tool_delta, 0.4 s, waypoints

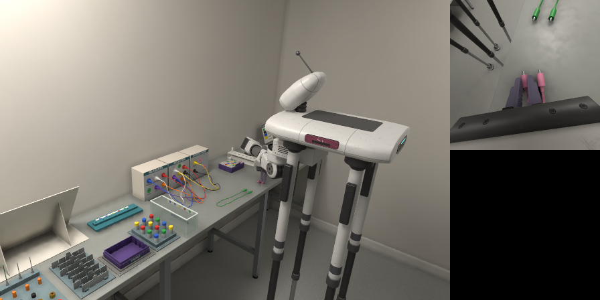R 308 950 1962, -16 76 -63, -97 0 25, 11. Base. Camera 966, 2 35 94, 100 -6 0

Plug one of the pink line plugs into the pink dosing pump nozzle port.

R554526403473504530489 B500500500
